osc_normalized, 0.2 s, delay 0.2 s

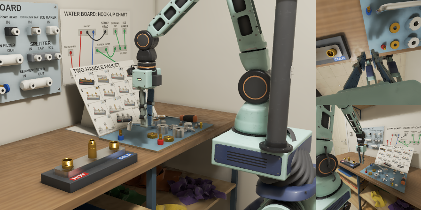R 397 81 114, 0 0 -100, 7 -100 0, 21. Base. Camera -403 1182 467, 55 -81 -21, -82 -57 1

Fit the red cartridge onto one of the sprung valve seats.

[-0.019, -0.134, -0.074, -0.003, 0.006, 0.019, 0.69, 0.000, 0.000, 0.000]
